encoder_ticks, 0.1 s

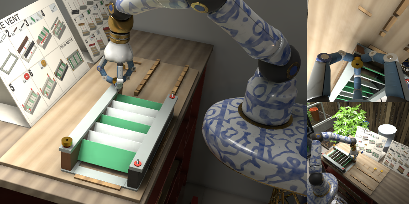R joints -47 50 -66 104 52 63 144, 521 12 84, 1 0 -100, -100 4 -1, 21, tips 0 -19 133, 15 8 132, -17 9 133. Torso joints 536. Camera 147 1092 707, 19 -84 -51, -96 -28 9
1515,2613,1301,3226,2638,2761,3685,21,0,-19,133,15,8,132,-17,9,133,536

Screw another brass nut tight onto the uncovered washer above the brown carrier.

1521,2608,1312,3222,2627,2759,3642,21,0,-20,132,15,8,131,-17,10,133,536
